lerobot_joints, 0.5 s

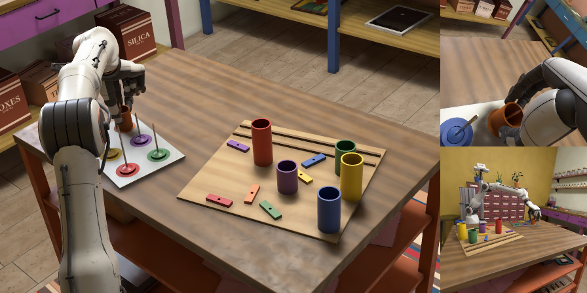R joints -40 32 71 -23 48 4, 639 488 61, 1 1 -100, 87 49 1, 38, tips 21 37 176, 34 96 178, 9 96 177, -14 60 79, -31 60 72. Torso joints 351. Base. Camera -312 -599 902, 64 51 -57, 57 -82 -10
{"j1.pos": -40.4, "j2.pos": 31.7, "j3.pos": 70.5, "j4.pos": -22.5, "j5.pos": 48.1, "j6.pos": 4.1, "grip.pos": 28, "thumb_x.pos": 21.5, "thumb_y.pos": 37.0, "thumb_z.pos": 176.1, "index_x.pos": 33.9, "index_y.pos": 95.7, "index_z.pos": 177.8, "middle_x.pos": 9.0, "middle_y.pos": 96.2, "middle_z.pos": 176.7, "ring_x.pos": -14.1, "ring_y.pos": 60.1, "ring_z.pos": 79.3, "little_x.pos": -31.3, "little_y.pos": 59.5, "little_z.pos": 71.9, "t1.pos": 351.3, "forward.pos": 0.0, "left.pos": 0.0, "turn_left.pos": 0.0}

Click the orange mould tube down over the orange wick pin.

{"j1.pos": -40.6, "j2.pos": 32.5, "j3.pos": 71.8, "j4.pos": -22.8, "j5.pos": 46.4, "j6.pos": 5.2, "grip.pos": 17, "thumb_x.pos": 24.4, "thumb_y.pos": 71.9, "thumb_z.pos": 165.1, "index_x.pos": 31.0, "index_y.pos": 78.7, "index_z.pos": 172.8, "middle_x.pos": 8.2, "middle_y.pos": 81.4, "middle_z.pos": 171.9, "ring_x.pos": -14.3, "ring_y.pos": 60.2, "ring_z.pos": 79.2, "little_x.pos": -30.8, "little_y.pos": 59.5, "little_z.pos": 71.7, "t1.pos": 349.8, "forward.pos": 0.0, "left.pos": 0.1, "turn_left.pos": 0.0}
